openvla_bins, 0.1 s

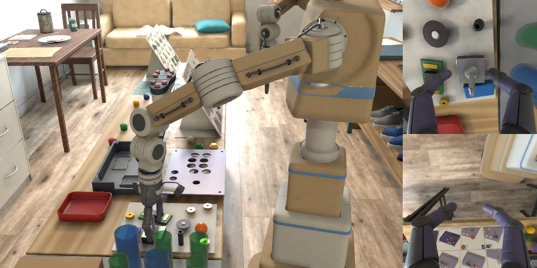R 276 -195 1779, 2 91 42, -15 42 -89, 46, tips 0 -32 146, 0 31 147. L -125 248 1128, 2 91 42, -19 42 -89, 66, tips 0 42 146, 0 -41 147. Base. Camera 749, -2 -90 -43

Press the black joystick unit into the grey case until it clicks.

128 128 128 128 128 128 93 128 128 128 128 128 128 128 130 129 128 128 128 133 128 128 128 128 128 128 128 128 128
